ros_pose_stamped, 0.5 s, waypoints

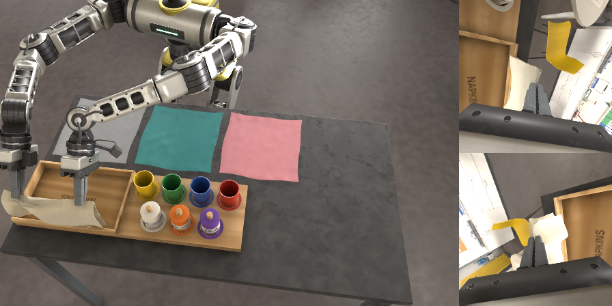R 723 -139 159, 69 16 -71, -69 -17 -71, 2. L 682 23 158, 69 16 -71, 69 17 71, 2. Base. Camera 952 533 1003, -53 -20 -82, -36 93 0
right_pose: {position: {x: 0.7229, y: -0.1390, z: 0.1592}, orientation: {x: -0.728, y: 0.570, z: -0.237, w: 0.299}}
right_gripper: {position: 0.0019}
left_pose: {position: {x: 0.6822, y: 0.0227, z: 0.1579}, orientation: {x: 0.571, y: 0.727, z: 0.298, w: 0.239}}
left_gripper: {position: 0.0019}
base: {forward: 0.0000, left: 0.0000, turn_left: 0.000}

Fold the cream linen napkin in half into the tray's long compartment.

right_pose: {position: {x: 0.7209, y: -0.1398, z: 0.1462}, orientation: {x: -0.726, y: 0.569, z: -0.239, w: 0.302}}
right_gripper: {position: 0.0018}
left_pose: {position: {x: 0.6800, y: 0.0230, z: 0.1450}, orientation: {x: 0.571, y: 0.727, z: 0.299, w: 0.239}}
left_gripper: {position: 0.0022}
base: {forward: -0.0003, left: 0.0000, turn_left: 0.000}
